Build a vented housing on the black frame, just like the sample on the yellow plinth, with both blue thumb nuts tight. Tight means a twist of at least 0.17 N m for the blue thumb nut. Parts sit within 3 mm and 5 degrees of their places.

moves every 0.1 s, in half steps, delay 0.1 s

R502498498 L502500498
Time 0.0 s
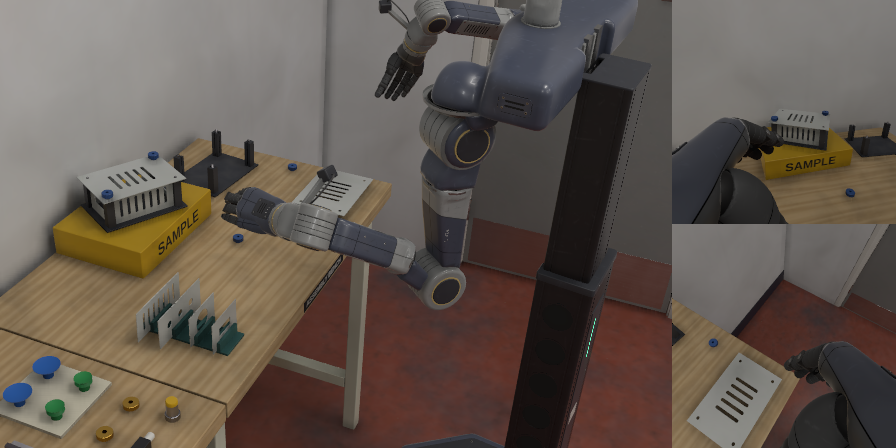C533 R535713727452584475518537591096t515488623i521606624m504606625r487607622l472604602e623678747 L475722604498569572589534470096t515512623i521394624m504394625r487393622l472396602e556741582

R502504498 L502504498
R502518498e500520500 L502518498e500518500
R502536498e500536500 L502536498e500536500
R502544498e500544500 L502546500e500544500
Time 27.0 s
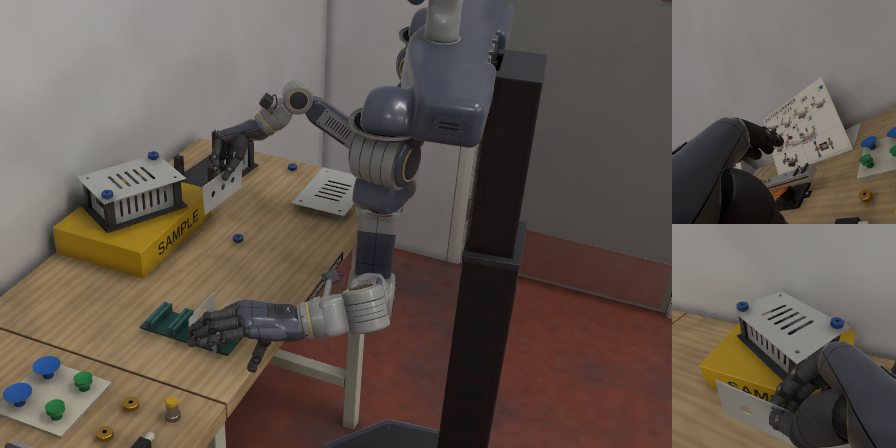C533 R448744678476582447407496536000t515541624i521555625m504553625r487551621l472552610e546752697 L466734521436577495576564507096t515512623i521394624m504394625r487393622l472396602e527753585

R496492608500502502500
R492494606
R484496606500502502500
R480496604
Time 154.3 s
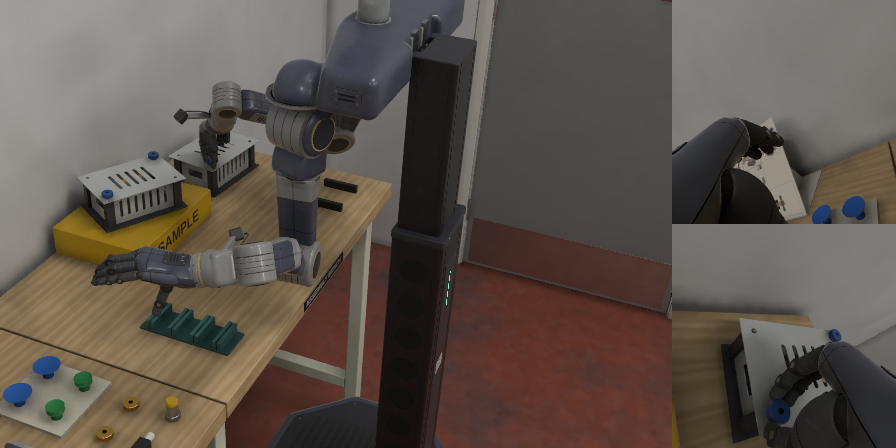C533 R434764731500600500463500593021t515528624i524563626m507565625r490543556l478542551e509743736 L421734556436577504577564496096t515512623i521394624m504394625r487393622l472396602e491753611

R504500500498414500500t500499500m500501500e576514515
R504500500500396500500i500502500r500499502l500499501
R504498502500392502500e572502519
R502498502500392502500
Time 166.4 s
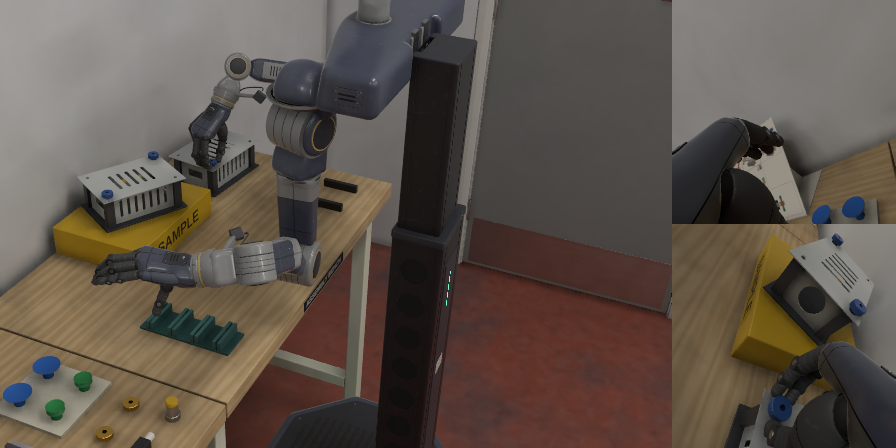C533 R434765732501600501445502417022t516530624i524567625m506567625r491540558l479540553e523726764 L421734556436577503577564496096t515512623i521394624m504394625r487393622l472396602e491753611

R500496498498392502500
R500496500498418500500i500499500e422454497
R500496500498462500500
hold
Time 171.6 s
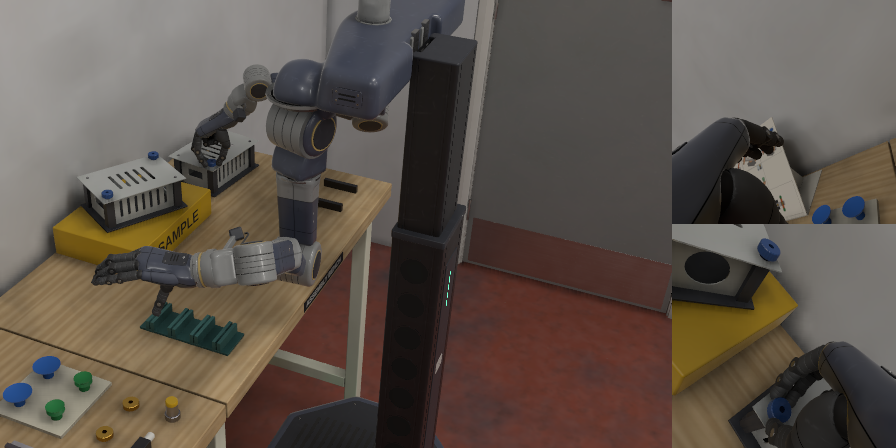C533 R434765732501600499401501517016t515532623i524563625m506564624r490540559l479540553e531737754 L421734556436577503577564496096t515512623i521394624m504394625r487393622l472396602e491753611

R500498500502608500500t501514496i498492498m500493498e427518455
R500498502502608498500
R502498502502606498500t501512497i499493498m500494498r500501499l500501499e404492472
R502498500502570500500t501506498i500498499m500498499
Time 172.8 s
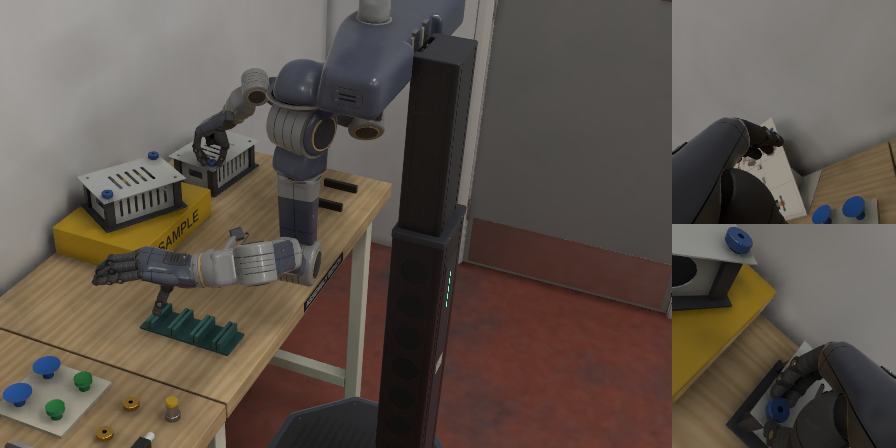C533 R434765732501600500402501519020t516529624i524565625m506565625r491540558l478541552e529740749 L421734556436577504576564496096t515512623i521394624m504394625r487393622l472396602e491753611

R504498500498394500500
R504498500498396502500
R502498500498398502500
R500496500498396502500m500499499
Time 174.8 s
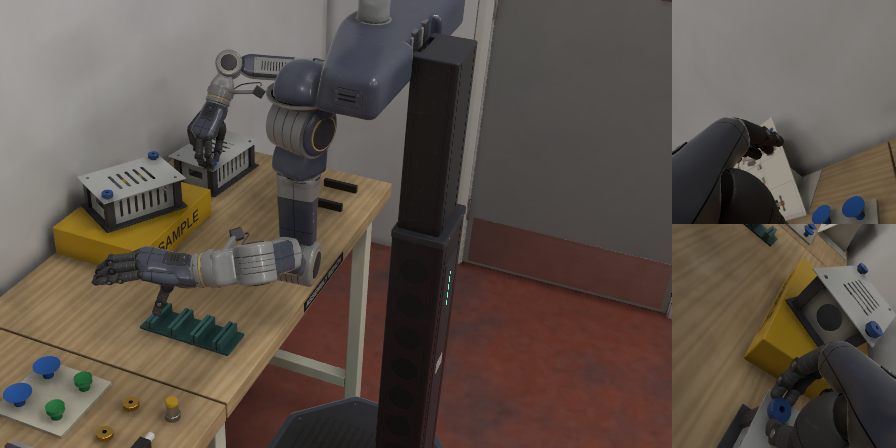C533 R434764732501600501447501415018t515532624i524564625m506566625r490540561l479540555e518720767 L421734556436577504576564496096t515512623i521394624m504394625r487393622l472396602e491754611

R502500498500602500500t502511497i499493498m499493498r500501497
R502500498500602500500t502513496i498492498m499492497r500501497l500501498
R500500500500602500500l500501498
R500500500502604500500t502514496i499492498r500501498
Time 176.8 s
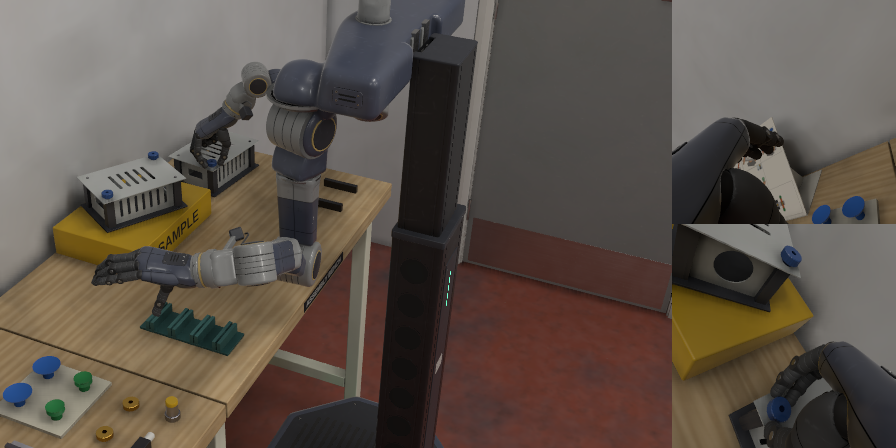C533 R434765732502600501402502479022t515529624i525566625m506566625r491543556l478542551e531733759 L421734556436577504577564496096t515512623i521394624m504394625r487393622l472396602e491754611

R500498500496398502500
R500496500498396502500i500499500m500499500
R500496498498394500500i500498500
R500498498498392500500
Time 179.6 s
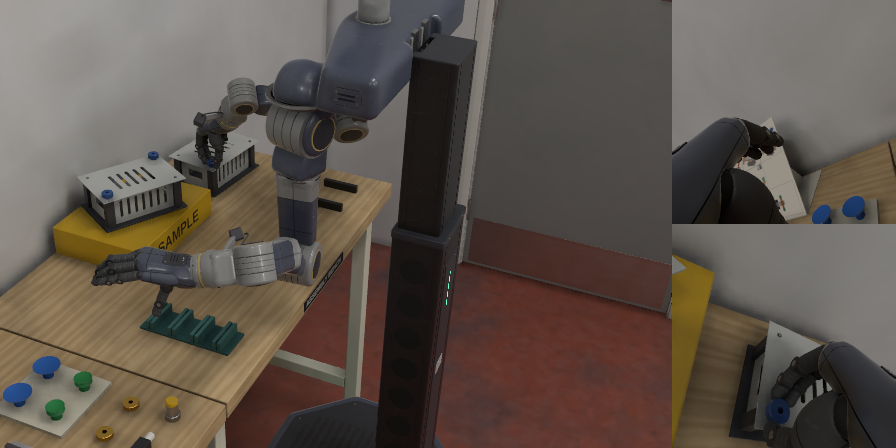C533 R434765732501600500432501574021t516529624i524565625m506565625r491542557l478541552e518741746 L421734556436577504577564496096t515512623i521394624m504394625r487393622l472396602e491753611

R504500502500390500500e563464557
R502498500498392500500
R502498500498398500500
R502500502498400500500
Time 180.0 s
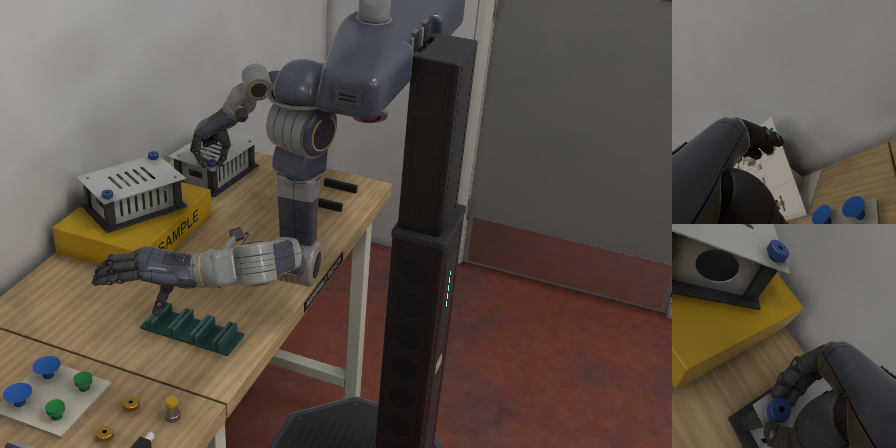C533 R434765732501600501400501491021t516529624i524566625m506566625r491542557l478541552e531733758 L421734556436577504577564496096t515512623i521394624m504394625r487393622l472396602e491753611

R502498502498402500500
R502498500498402500500m500499500
R500498500496398502500
R500498500496394500500
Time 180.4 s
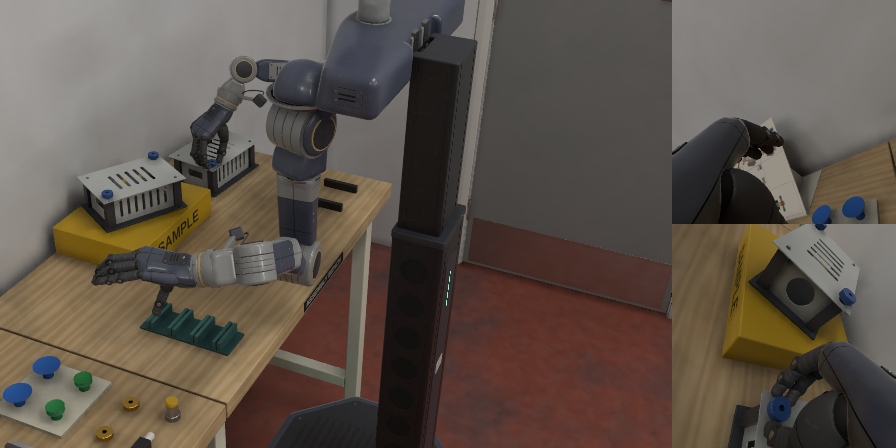C533 R434765732501600502426502432022t516529624i524567625m506566625r491542557l478541552e526722768 L421734556436577503577564496096t515512623i521394624m504394625r487393622l472396602e491753611

R500498500498392500500e402456502
R502496498500394500500i500498499m500499499
R500496498500430502500
R500498498498472502500i500499500
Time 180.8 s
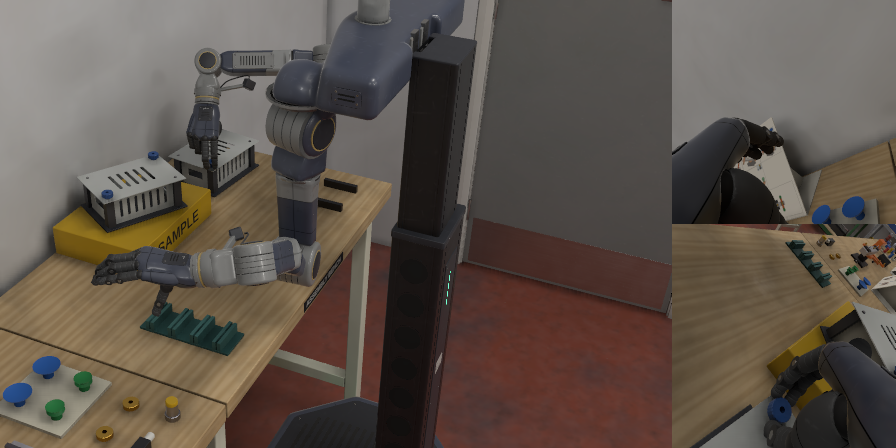C533 R434765732500600500505500400020t516529624i524565625m506565625r491542557l478541552e506713768 L421734556436577503577564496096t515512623i521394624m504394625r487393622l472396602e491754611

Ri500501501
hold
R502498500t499498500i500498500m501502501r499499507l501499506
R502498500502502500500t500503499m501500500r499499509l501498508
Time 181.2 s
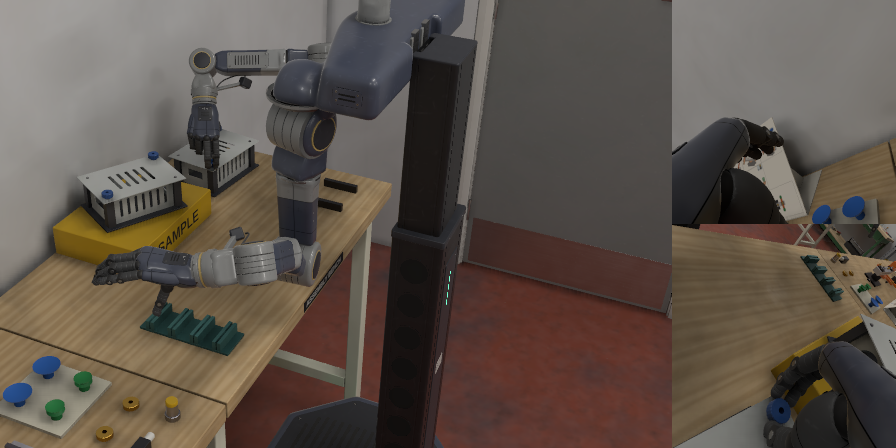C533 R434765732500600499511500401021t516529624i524566626m506565624r491542557l478541552e503712767 L421734556436577503576564496096t515512623i521394624m504394625r487393622l472396602e491754611

R502500500502506500500t500508498i499496498m500497499r499499505l501499504
R502500500500540500500t501511498i499495499m500496499r500501498l500501498e536510509
R504500500500582500500t500505499i499497499m500498499r500500497l501501497
R506500500500602500500t500506499r500500497l501501498
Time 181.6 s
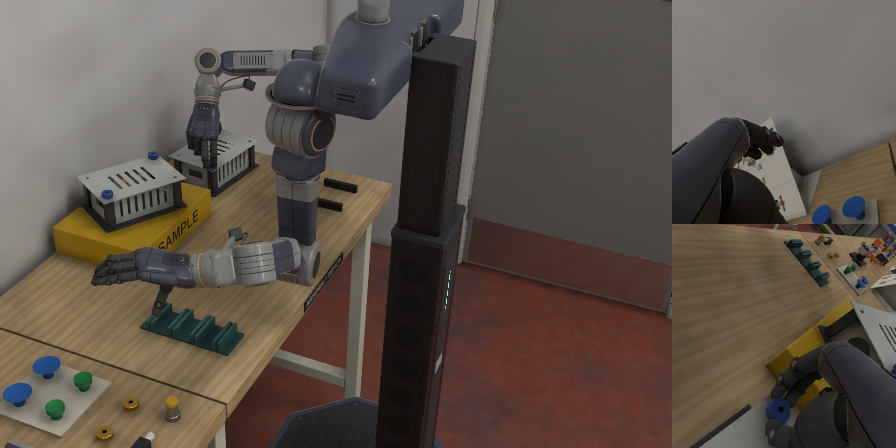C533 R434765732500600501489501401018t515532624i524564625m506565624r490541562l478540556e506713768 L421734556436577504577564496096t515512623i521394624m504394625r487393622l472396602e491753611

R504500500500606500500t501507498i499496499m500497499r500500497l501501498e590536501
R502500500500602500500t502508498i499495499m500495499
R502500498500598500500t503509497i499494498m500494498r500501497l500500498
R502500498500594500500t503511497i499493498m500494498r500501497l500500498
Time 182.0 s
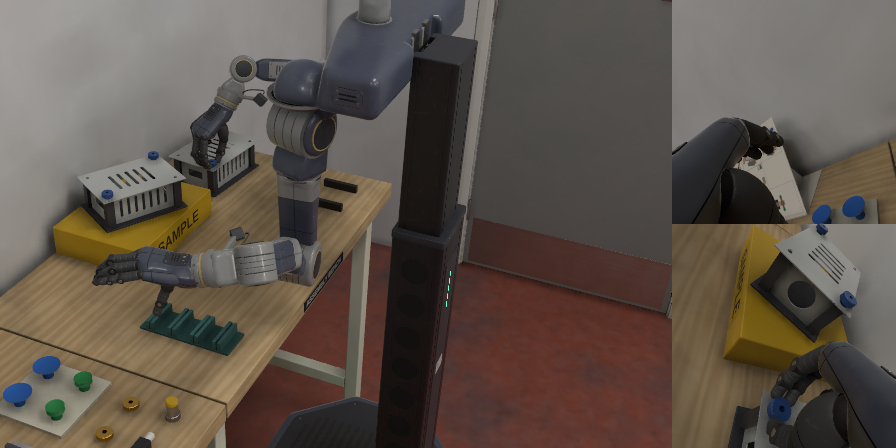C533 R434765732501600500422501438017t514532623i524564625m506565625r490541559l479541553e526721768 L421734556436577504577564496096t515512623i521394624m504394625r487393622l472396602e491753611

R502500498500592500500t503513496i499492498m499493498
R502500500500596500500r500501498
R500500500502602500500r500501499l500501499
R500500500502606500500m500494498
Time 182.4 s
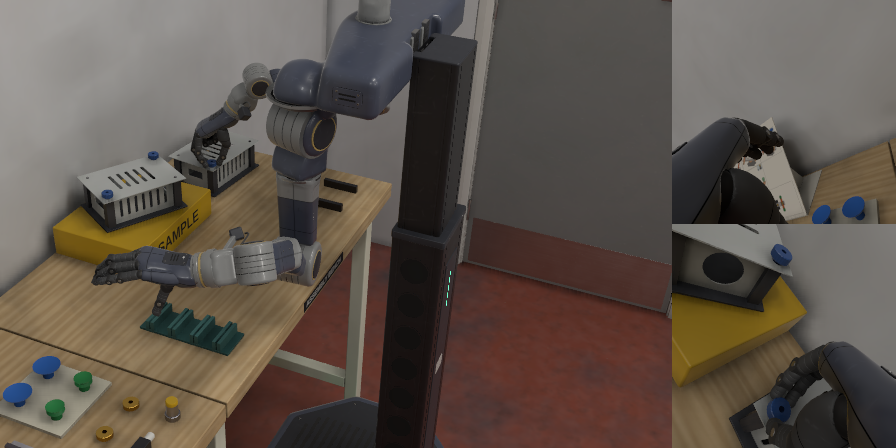C533 R434765732500600499400500495016t515532623i524564625m506564624r490542557l479541552e532730761 L421734556436577503577564496096t515512623i521394624m504394625r487393622l472396602e491753611

R500500500502608500500e435540443
R500500502502608498500
R500500502502608498500e405506455
R502500502502596498500t501509498i499496499m500497499
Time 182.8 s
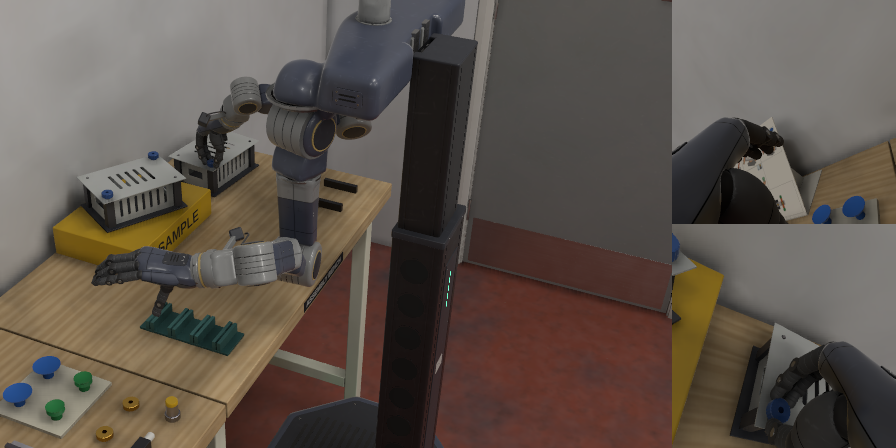C533 R434765731500600499435501576016t515532624i524563625m506564624r490543556l478542551e519740748 L421734556436577503577564496096t515512623i521394624m504394625r487393622l472396602e491754611

R502500502502554498500t500502500i500499500m500499500
R504500502500502498500t500499500i500501500m500501500
R504500502500452500500i500502500m500502500e540502523
R504500502500418500500
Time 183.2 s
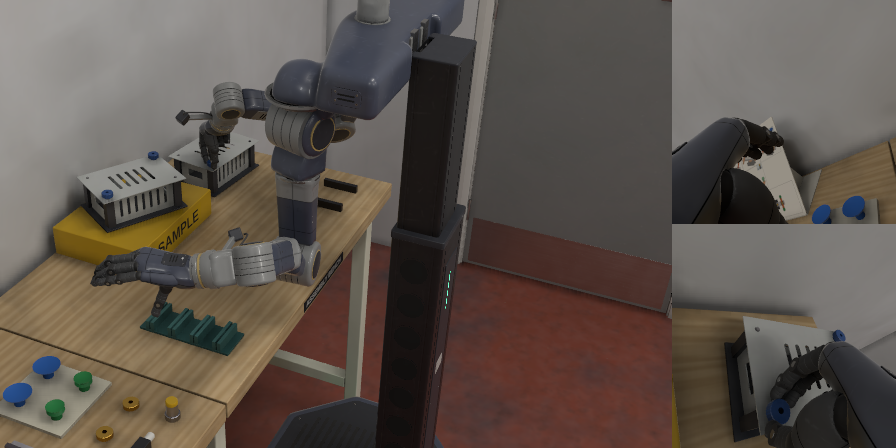C533 R434765731500600499456501590019t515530624i524564625m506565625r490543556l478542551e510739743 L421734556436577504577564496096t515512623i521394624m504394625r487393622l472396602e491753611

R506500502500404500500e579494539
R504500500500402500500m500499500
R502500500500402500500m500499500e563468549
R502498500500402500500
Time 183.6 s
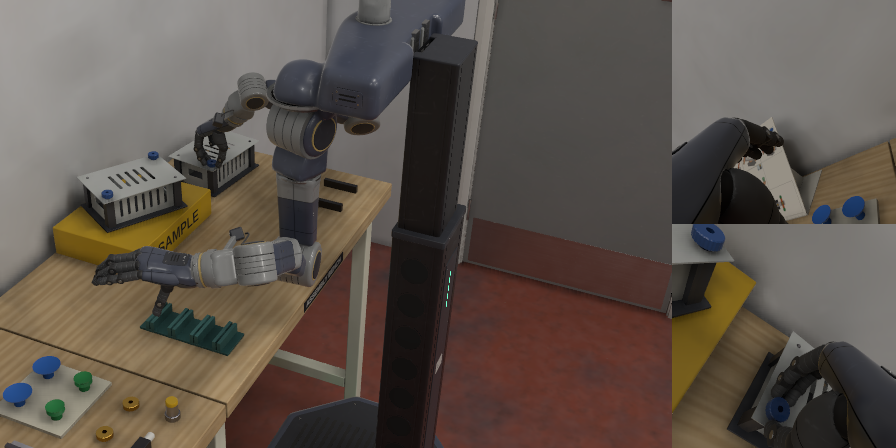C533 R434765732501600500408501539021t516530624i524566625m506565625r490543556l478542551e525738752 L421734556436577504576564496096t515512623i521394624m504394625r487393622l472396602e491754611

R502498502498402500500
R502498502498404500500
R502498500498404500500
R502498500498402500500
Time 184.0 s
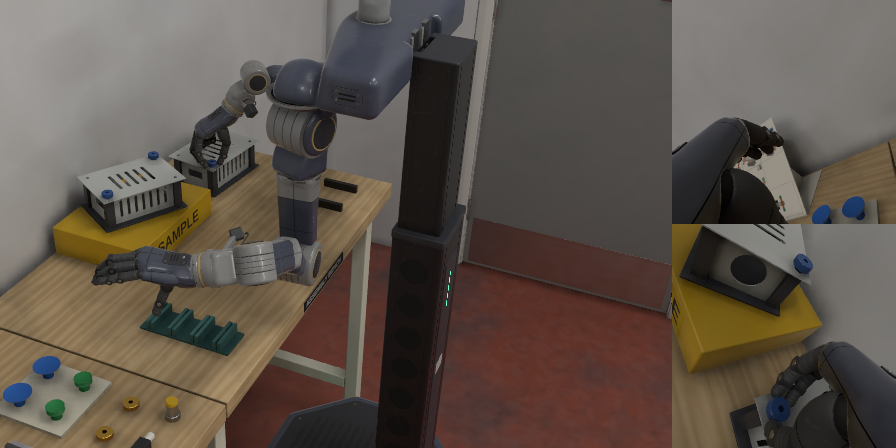C533 R434765732501600501405502467020t515530624i524566625m506565625r490543556l478542551e531727764 L421734556436577504577564496096t515512623i521394624m504394625r487393622l472396602e491753611

R502498500498402500500
R502498498498402500500
R502498498498402500500
R502498498498416502500i500498499
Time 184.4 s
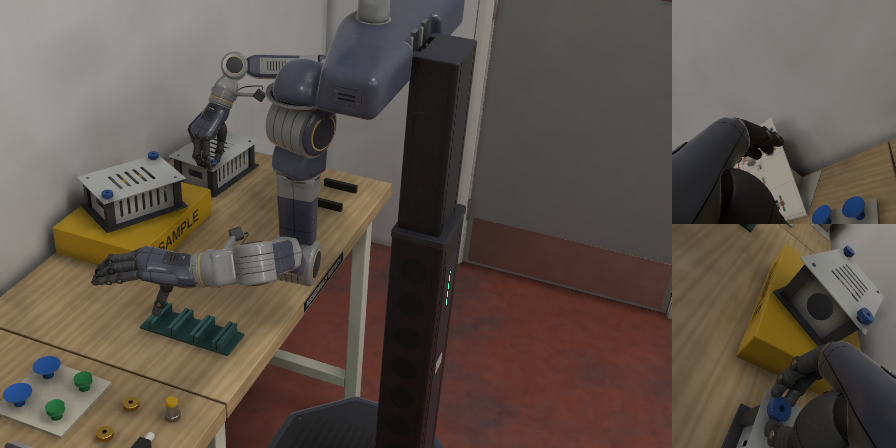C533 R434765732501600501453501412021t515530624i524566625m506566625r490543556l478542551e521717770 L421734556436577503577564496096t515512623i521394624m504394625r487393622l472396602e491753611

R500496500498452502500i500499500e454480499
Rm500499499
R502498500m500499499
hold
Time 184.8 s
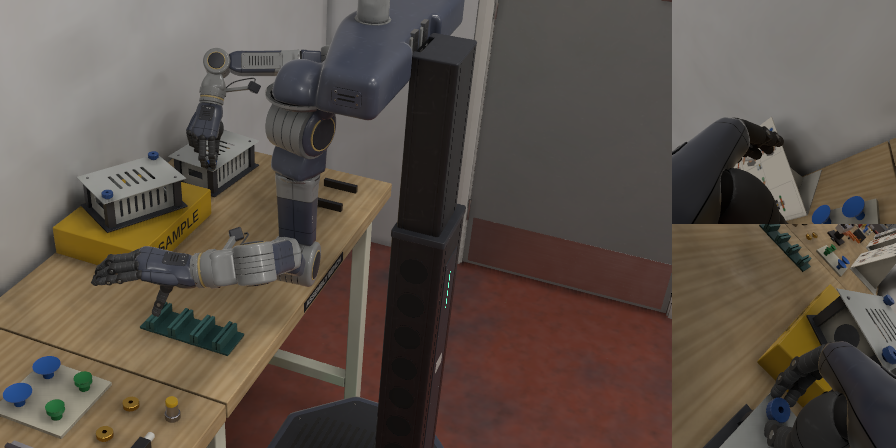C533 R434765732500600500481500402020t515530624i524565625m506566625r490543556l478542551e511714769 L421734556436577504577564496096t515512623i521394624m504394625r487393622l472396602e491754611

Rt500503501i500495500m500501501r500498510l501497509
R502500500500502500500
R500500502500504500500t500499500i500499500
Rt501508497i499496498m500496499r500500501l500500501
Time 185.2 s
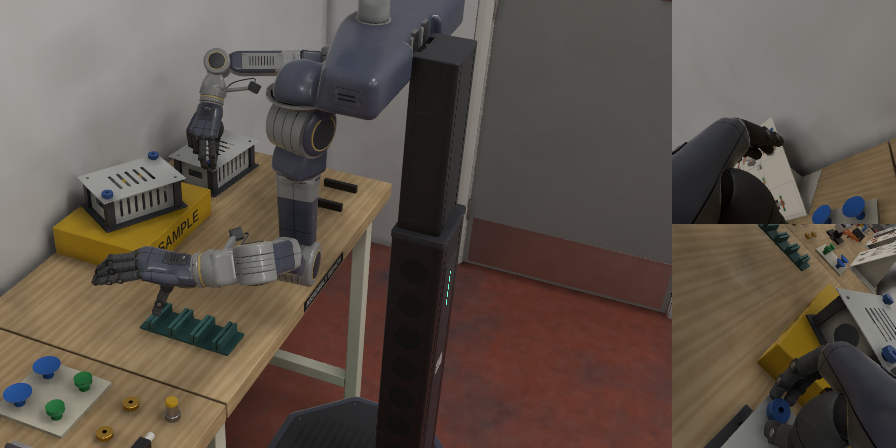C533 R434765732500600500480500402019t515531625i524564626m506566625r490540565l479539559e511714769 L421734556436577503577564496096t515512623i521394624m504394625r487393622l472396602e491754611

R502500502500504500500t501517494i498492497m500492497r500500497l500500497
Rt501518494i498490497m500492497l501500497
R502498500500516500500i498489497m500492497r500500497
R502500500502556500500t501513496i498490497m500494498r500500497l501501497
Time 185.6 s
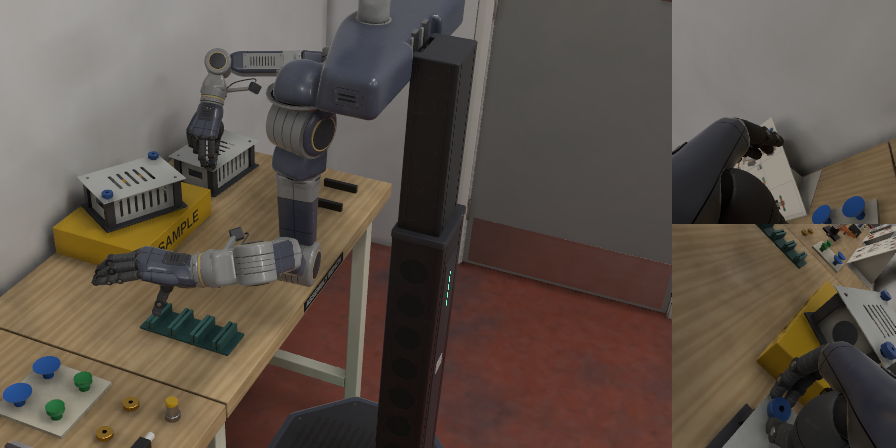C533 R434765732500600500477500403016t515533624i524564625m506565625r490540563l479539557e512714769 L421734556436577503577564496096t515512623i521394624m504394625r487393622l472396602e491754611

R504500500502590500500e576524503
R504500500500598500500t502515495m500493497r500500497
R502500500500590500500t503517494i498489497m500491497r500500497l500500498
R502498502500558502500t503520493i498488496m500490496l500500498
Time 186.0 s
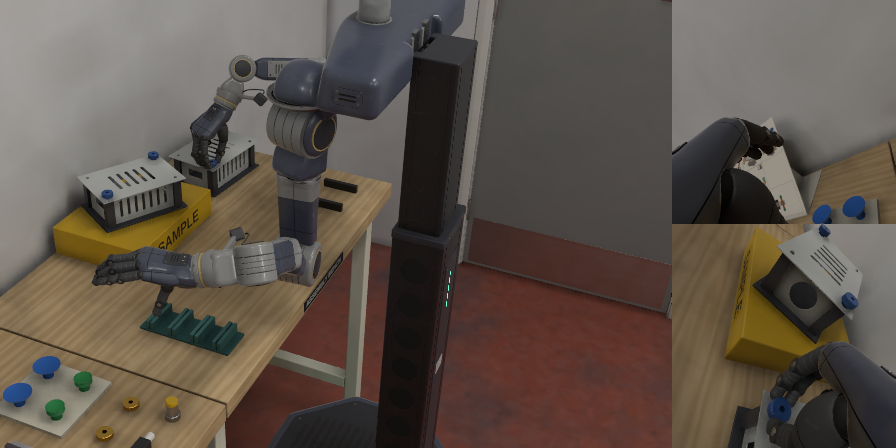C533 R434765732501600500429501429016t514533624i524563625m506565625r490541560l479540554e525719770 L421734556436577504576564496096t515512623i521394624m504394625r487393622l472396602e491753611

R502498502500522502500r500501498
Rl500501499
Rr499501498l500501499
R502498502500504500500
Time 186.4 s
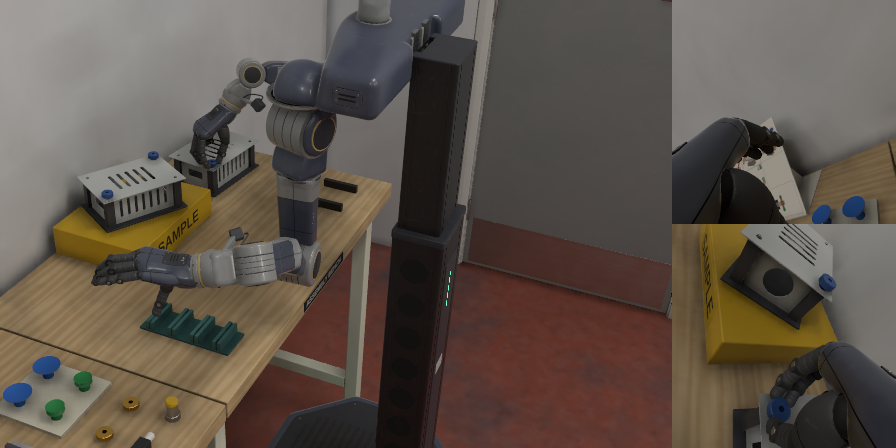C533 R434765732500600500413500450016t515533624i524563625m506564625r491541558l479540552e530721768 L421734556436577504577564496096t515512623i521394624m504394625r487393622l472396602e491753611

R502500500500534498500
R502500500502568498500t503520493r500502499l500501499
R504498500502588500500t503516494i498490497m499493497
R502498500500598500500t503514495i498491497
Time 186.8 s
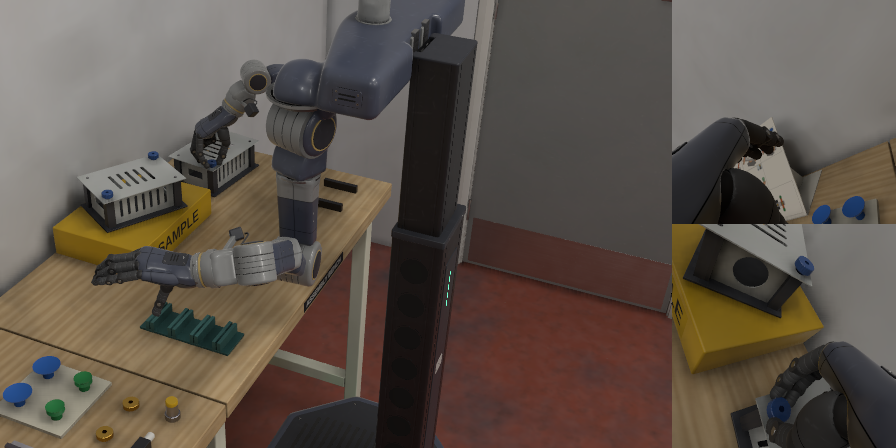C533 R435765732501600500403501474016t515533624i524563625m506564625r490542556l478541551e531724766 L421734556436577504577564496096t515512623i521394624m504394625r487393622l472396602e491753611

R502498500500582500500t503517494i498489496m500492497
R502498502502542502500t503519493i498487496m500491497
R502498502502512500500t503517494i498489496m500492497
Rt502513496i498491498m500494498
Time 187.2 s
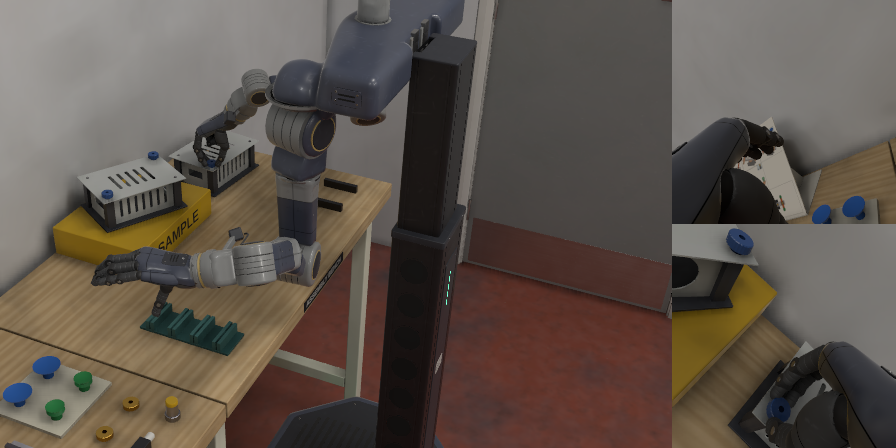C533 R434765732500600499404500529016t515533624i524563625m506564625r490543556l478542551e529734757 L421734556436577504577564496096t515512623i521394624m504394625r487393622l472396602e491753611

Rt502515495i498490497
R502498502500520500500t502519493i498488496m500492497e486504494
R502500500500562500500t502520493i498487496
R500500500502596500500m499491497e427526453
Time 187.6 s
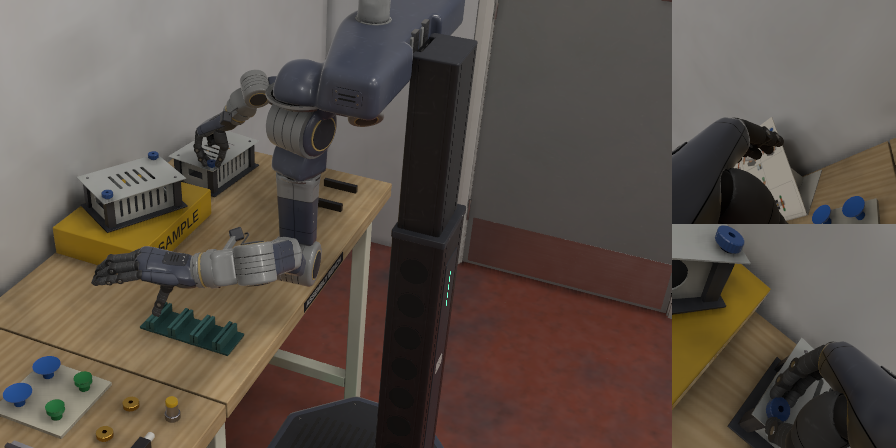C533 R434765732500600499409501541016t516533624i524563625m506564625r490543556l478542551e528735756 L421734556436577504577564496096t515512623i521394624m504394625r487393622l472396602e491753611

R500498500502606500500t502514496i498491497m500494498
R502498500502588500500t502513496m500495498
R504498500500544500500t503514496
R504498500500512500500i498492498
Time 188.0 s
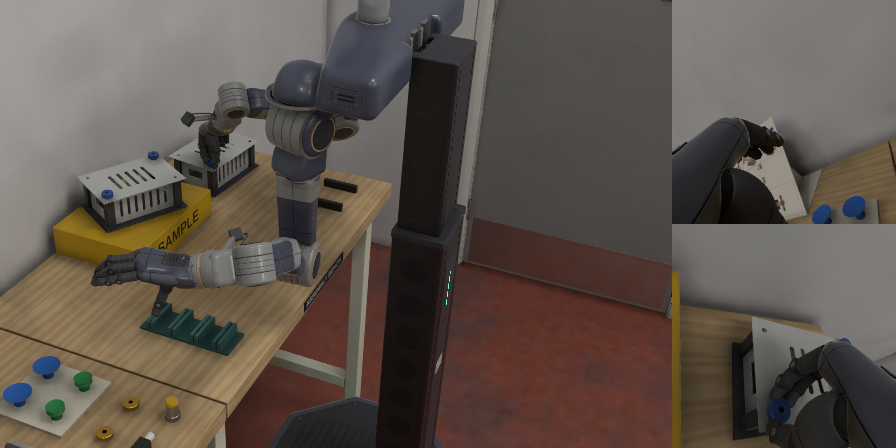C533 R434765731500600500455500589016t514532624i524562625m506565625r490543556l478542551e512739745 L421734556436577504577564496096t515512623i521394624m504394625r487393622l472396602e491753611

Rt505515495m500493498
Rt505518494i498491497m499492497
Rt502510497i499494498m500496498e498494508
R502500502500498500500t499501500i500499500m500499500
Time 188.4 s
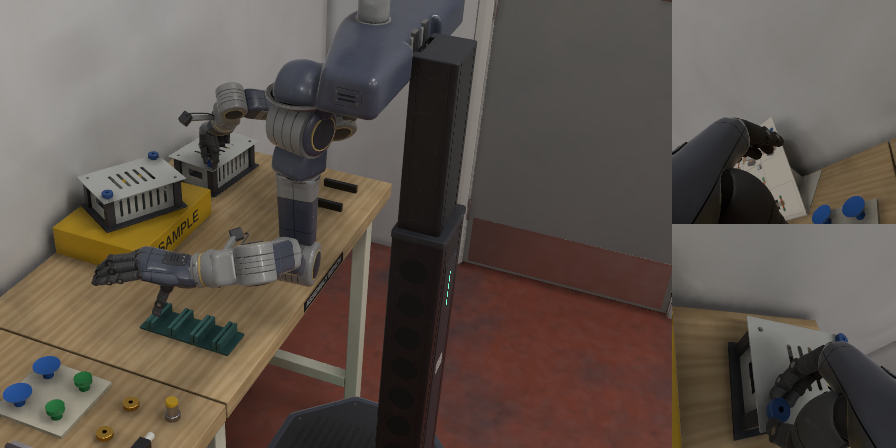C533 R434765731500600500457500590016t515533624i524563626m506565625r490543556l478542551e510739745 L421734556436577504577564496096t515512623i521394624m504394625r487393622l472396602e491753611

R502500502500496500500t499498500i500501500m500501500
R502498502500496500500t500498500i500503500m500503500
R502500502500476498500t500498500
R502500502500434500500e556498529
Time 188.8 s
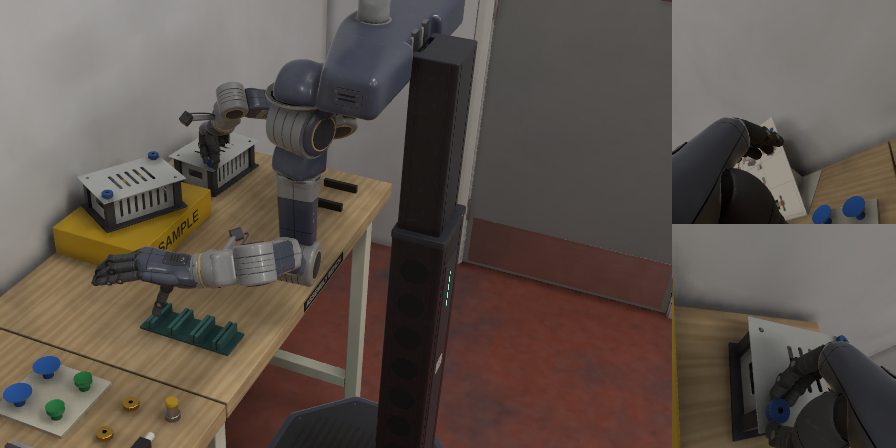C533 R434765731500600500453500588021t514529624i524565626m506566625r490543556l478542551e510738746 L421734556436577504577564496096t515512623i521394624m504394625r487393622l472396602e491753611

R504500500498404500500m500499500
R506498500498394500500e583476551
R504498500498392502500i500501500
R502498500498394502500t500499500r500499502l500499501
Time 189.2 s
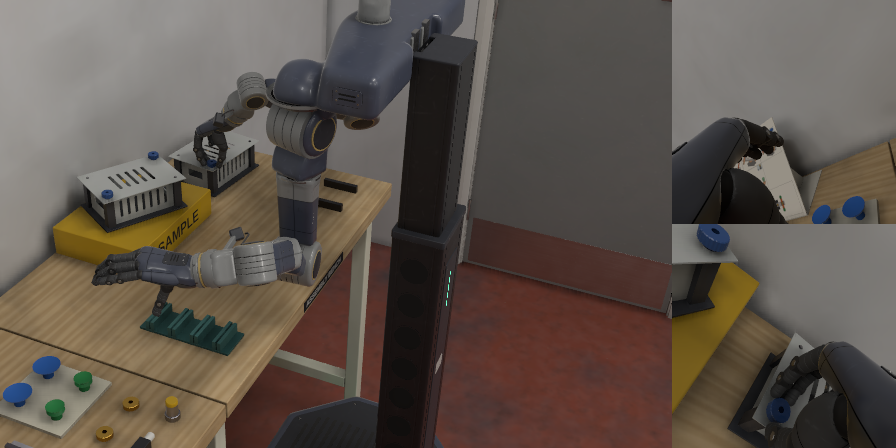C533 R434765732501600500411501545023t514528624i524566625m506567625r490543556l478542551e525736754 L421734556436577504576564496096t515512623i521394624m504394625r487393622l472396602e491753611

R502500500500396500500t501499500
R502500502500400500500l500499501
R502500502498404500500r500500502l500500502
R502500500496406500500
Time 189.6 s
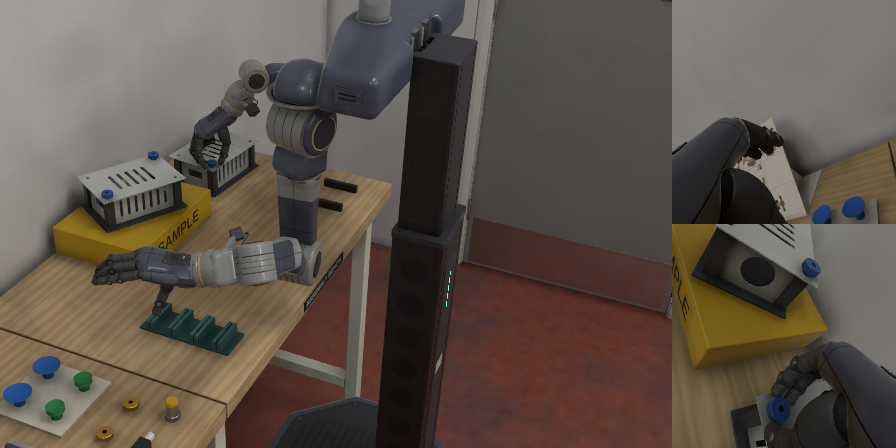C533 R434765732501600501405502469024t514528624i524567625m506566625r490542557l478541552e531723767 L421734556436577504577564496096t515512623i521394624m504394625r487393622l472396602e491753611

R500498498496406500500i499500500
R500498498498402500500r500499502l501500502
R500498498498398502500t500502500i499498500r500498507l501498506
R500496500498426502500t500505500i500495500e432474497
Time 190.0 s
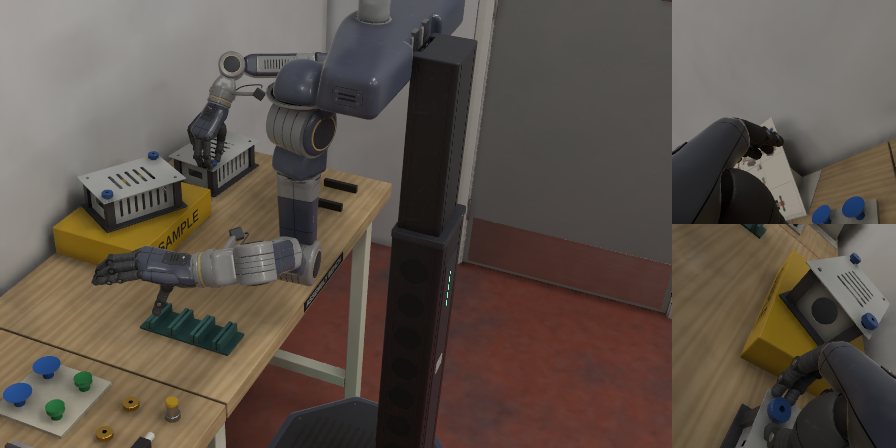C533 R434765732501600501458501409024t515528624i523567625m506566625r490542560l478540554e519715771 L421734556436577503577564496096t515512623i521394624m504394625r487393622l472396602e491753611

R500498500
Rt500505500i500499500
R502498502500502500500t501505498i499497498m500497499
R502500502500504500500t502514496i499492498m500493498r500500497l500501498
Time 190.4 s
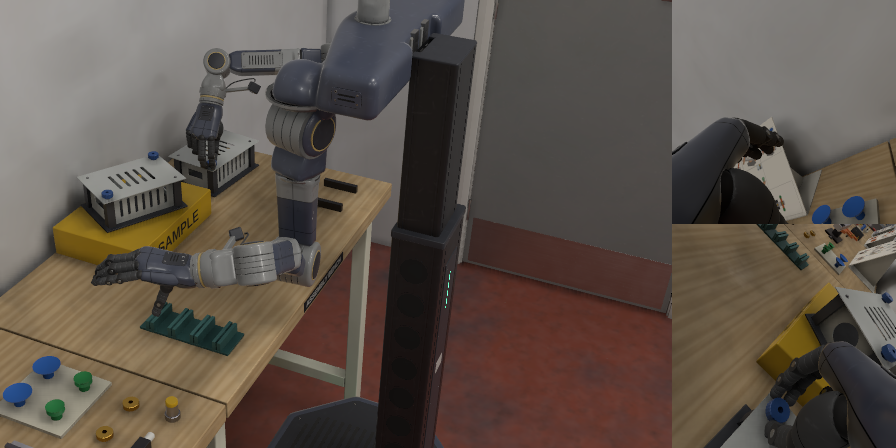C533 R434765732500600500480500402020t514530625i524565626m506566625r490540566l479539559e511712770 L421734556436577504577564496096t515512623i521394624m504394625r487393622l472396602e491754611

R500500500500506500500t503521492i498487496m500490496l501500497
R502500500502536500500r500500497l501501497
R504500500502578500500t502514495i498491497m500494498r500500497l501501497
R504498500500596500500t503514495i498490497r500500497
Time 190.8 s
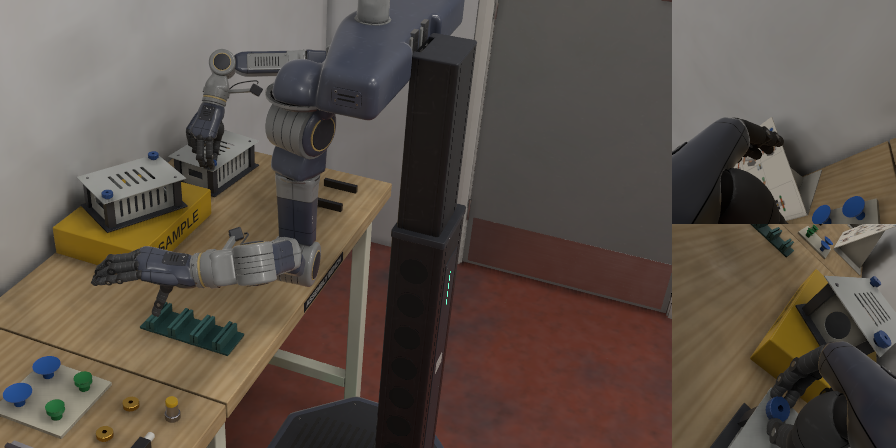C533 R434765732501600501460501408016t513533624i524564625m507564624r490540563l479539556e514713771 L421734556436577504577564496096t515512623i521394624m504394625r487393622l472396602e491754611

R504500500500596500500t505513496i499492497m499494498l500500498e568540485
R502498500500576502500i499492498r500500497l500500498
R500498500500540502500m499492497l500500498
Rt507513496r500501497l500501498
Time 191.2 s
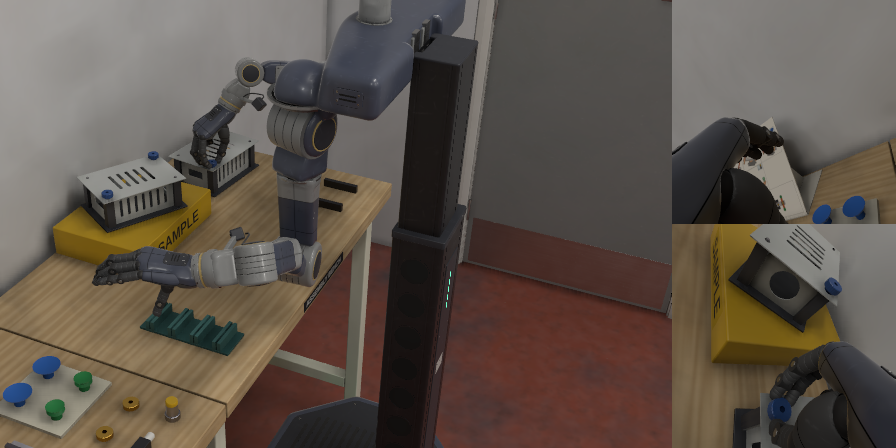C533 R435765732500600500415500448016t512533623i524563625m506565625r490540559l479540554e529721768 L421734556436577504576564496096t515512623i521394624m504394625r487393622l472396602e491754611

Rt508516495i498492497m500491496l500501498
R500498502t508519494i497491497m500490496
Rt504510497i498495498m500495498
R500498500500498500500t500501500i500499500m499500500r500500501l500499501
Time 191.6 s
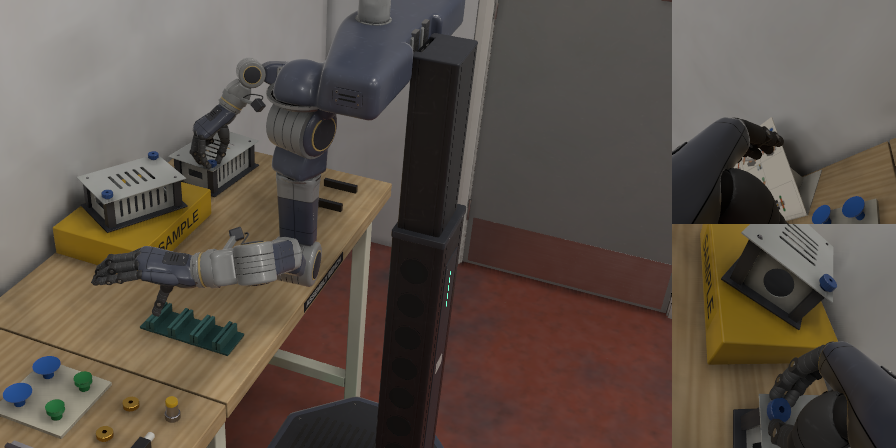C533 R434765732500600500413500450016t512533623i525562625m506565625r490541557l478541552e530722768 L421734556436577504577564496096t515512623i521394624m504394625r487393622l472396602e491754611

Rt500499500i500501500m500502500
R500498500500496500500t500498500i500502500m500503500
R502500500500492500500i500502500m500502500
R502500498500482500500m499500500
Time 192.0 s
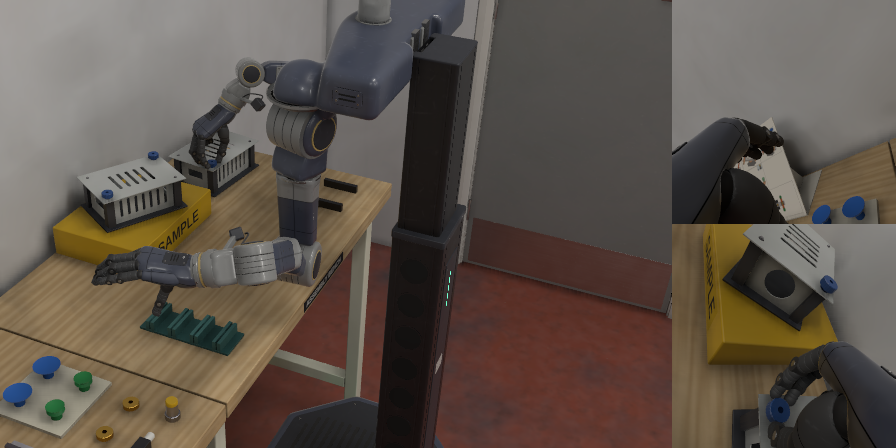C533 R434765732500600500415500448021t512530624i525564625m506567625r490541558l478540552e529722768 L421734556436577503577564496096t515512623i521394624m504394625r487393622l472396602e491754611

R502498500500482500500t503499500i499500500m500496500r500499508l501499507
Rt503499501
Rt503499501m501496501
R504500500500502500500m500501500
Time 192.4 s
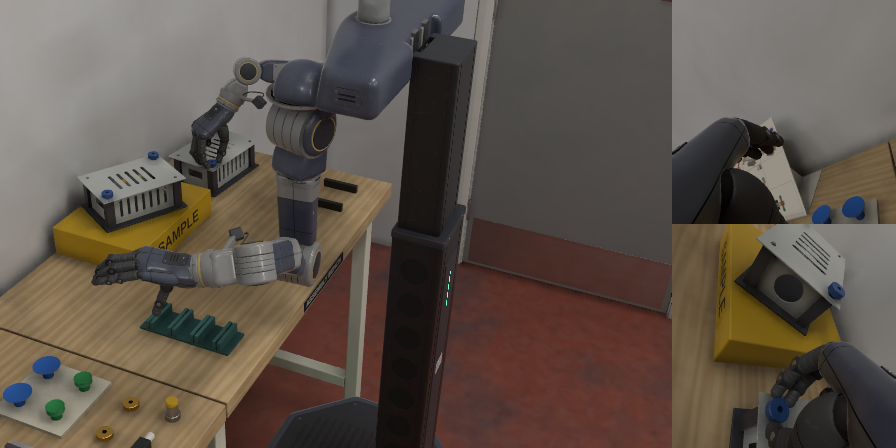C533 R434765732500600500420500440021t514529624i524565625m506565625r491540565l479539559e528721769 L421734556436577503577564496096t515512623i521394624m504394625r487393622l472396602e491754611

R504500500500504500500t501508498i499496499m500497499r500500499l500500499
Rt502518494i499491497m499493496r500500497l500500498
R502500500500514500500t502523491i498488496m499489495l501500497
R502500500500536500500t502521492r500500497
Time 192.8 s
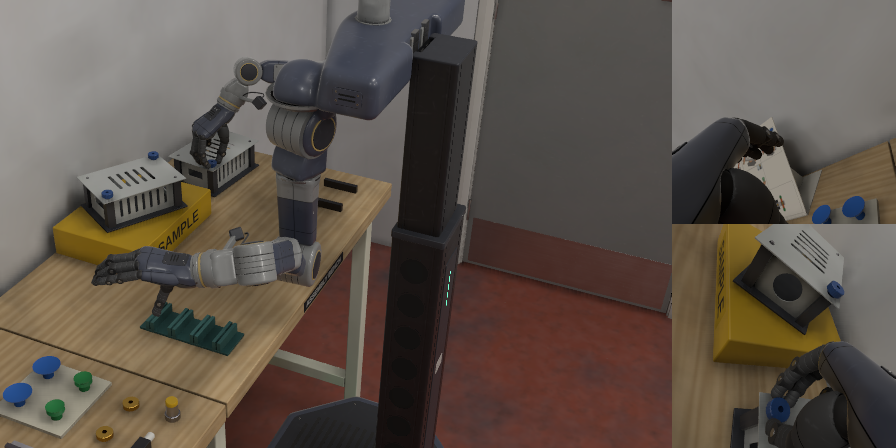C533 R434765732500600500419500442017t515532624i524564625m506564625r490540565l479539558e528721769 L421734556436577503577564496096t515512623i521394624m504394625r487393622l472396602e491754611

R502498498502550500500i498488496m500489496r500500497l501501497
R502498500502554500500t505520493i498488497
R502498500500556500500r500500497l500500498
R502498500500558500500t508520493r499500497l500500498
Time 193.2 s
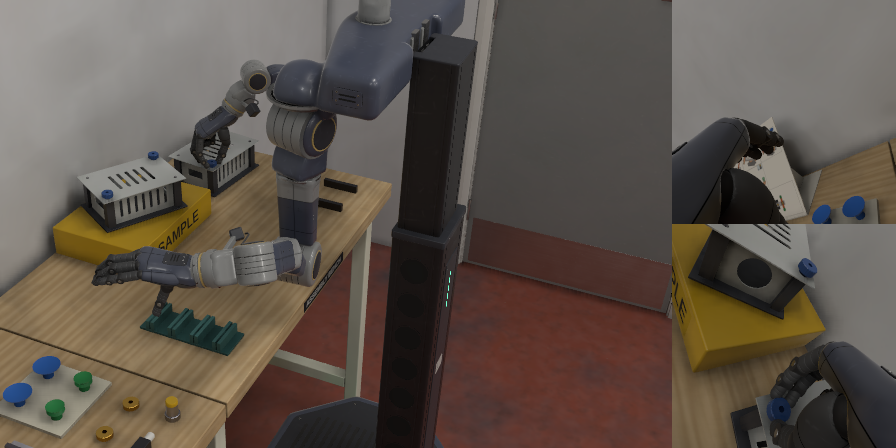C533 R434765732500600500403500476015t511533623i524563625m506564624r491540561l479540555e532725766 L421734556436577503577564496096t515512623i521394624m504394625r487393622l472396602e491754611

R502498500500556500500
R502498502500556500500t509521492r500501498l500501498
R502498502502546500500e484522476
R502498502502524500500
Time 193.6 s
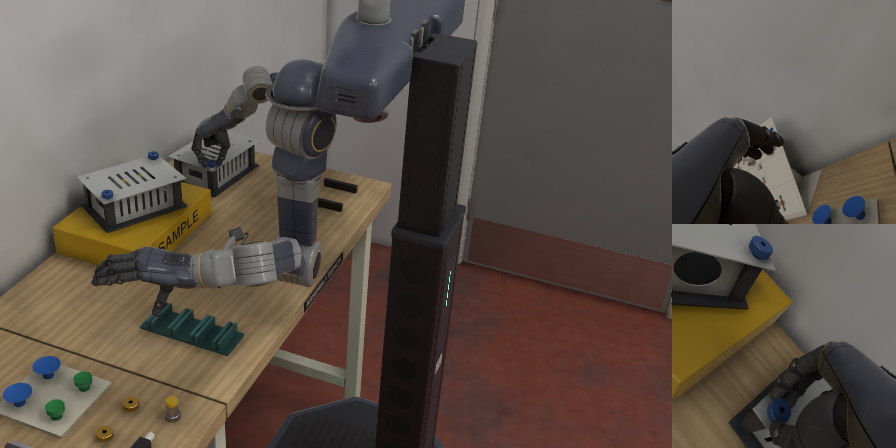C533 R434765731500600499401500513015t511533623i524562625m506564625r490540558l479540553e531733758 L421734556436577504577564496096t515512623i521394624m504394625r487393622l472396602e491754611

Rt510521493m499488495r499501499l500501499
hold
Rt511521492r499501499
Rt506512496i499495498m500493497
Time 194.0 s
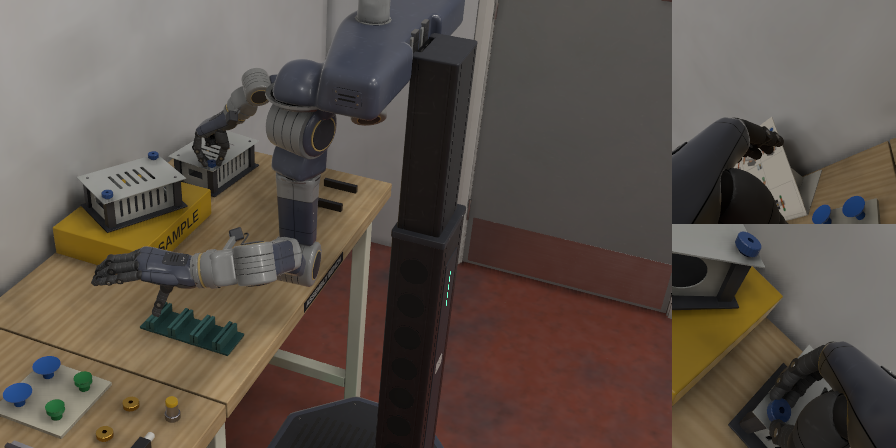C533 R434765731500600500403500523015t511533623i524562625m506564625r490541557l478541551e530734757 L421734556436577504577564496096t515512623i521394624m504394625r487393622l472396602e491753611

R502500502t500501500i500499500m500499500r501500500
R500500502500498500500t499499500i500501500m500501500l500499500
R500500502500496500500t500498500i500503500m500503500
R502500502500482500500t501498500
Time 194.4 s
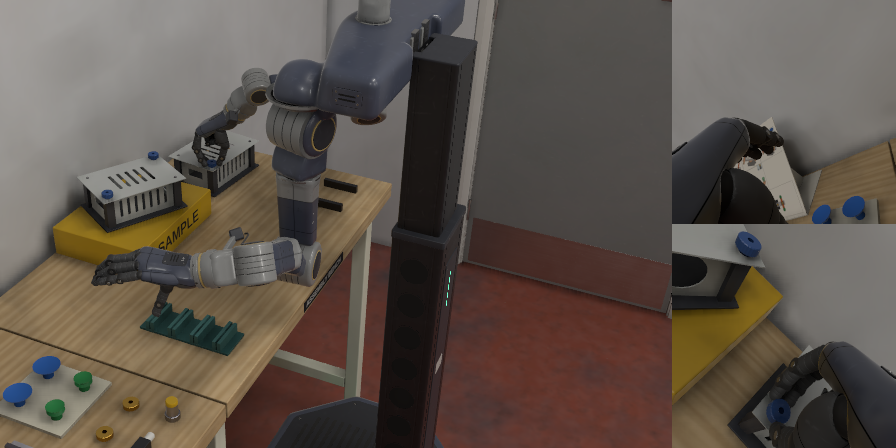C533 R434765732500600500403500523019t510530624i524563625m506565625r491541557l478541551e529734757 L421734556436577504577564496096t515512623i521394624m504394625r487393622l472396602e491753611

R502500500500454500500
R502500500500432500500m500499500
R502498500500426500500
R502498500498424500500
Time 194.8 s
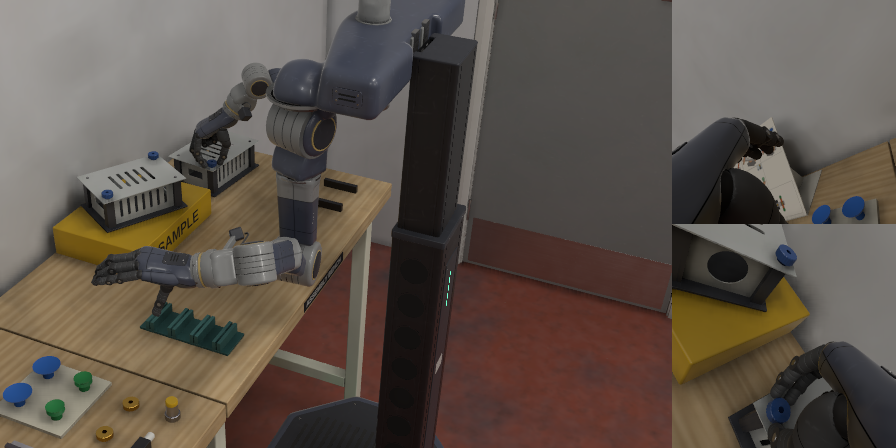C533 R434765732501600501401501485022t511529624i524565625m506567625r491541557l478540551e531729763 L421734556436577504577564496096t515512623i521394624m504394625r487393622l472396602e491753611

R502498500498424500500
R502496500498440502500t504504500i499496500m500495500r499499509l501499508
R502496500498470502500t504504501i499501500
Rm500495500
